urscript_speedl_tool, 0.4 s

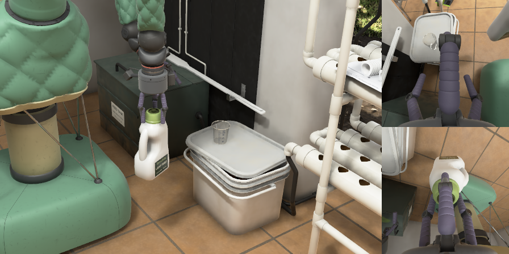R -98 738 1384, 0 100 -1, -5 -1 -100, 53. L -53 763 1658, 59 62 -52, -50 -23 -83, 102. Camera 1187, 1 49 87, 100 -2 0

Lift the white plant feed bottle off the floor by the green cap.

speedl(in_tool([0.022, -0.123, -0.050, 0.00, -0.01, 1.39]), a=5) # right
rq_move(148) # right
speedl(in_tool([-0.007, 0.077, -0.001, -0.18, 0.38, 0.27]), a=5) # left
rq_move(0) # left
